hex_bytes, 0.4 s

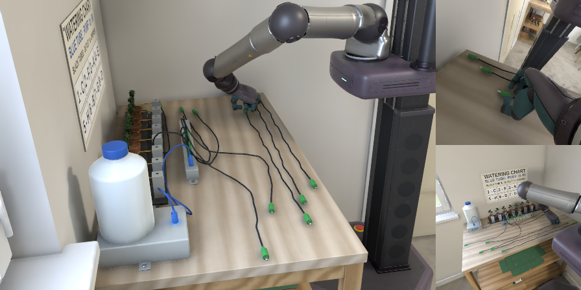R 70 619 1532, -5 92 38, 99 0 13, 10, tips 17 29 106, 18 65 108, 6 43 74, -10 40 66, -21 39 60. Base. Camera 1493, -2 44 90, 100 5 0

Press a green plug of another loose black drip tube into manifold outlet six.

7C28078A37F88097FBFB98008008008047D5803800800800800800800800800800800800800
